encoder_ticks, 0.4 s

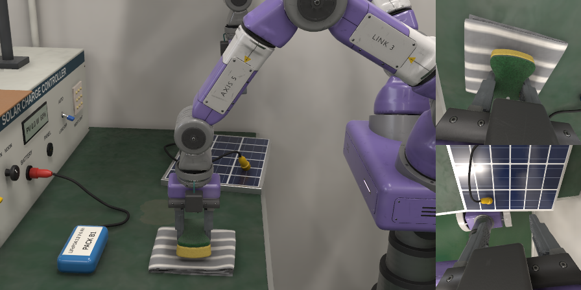R joints 14 19 7 108 -27 58 5, 408 -280 225, -7 0 -100, 6 -100 0, 70. L joints -9 53 -18 97 0 31 92, 491 160 44, 1 -10 -99, 100 6 0, 42. Torso joints 235. Camera 422 1091 592, 3 -93 -36, -100 -4 2
2209,2267,2123,3273,1739,2705,2107,70,1950,2649,1848,3150,2043,2398,3094,42,235

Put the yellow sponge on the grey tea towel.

2209,2267,2123,3273,1739,2705,2107,70,1950,2649,1848,3150,2043,2398,3093,82,235
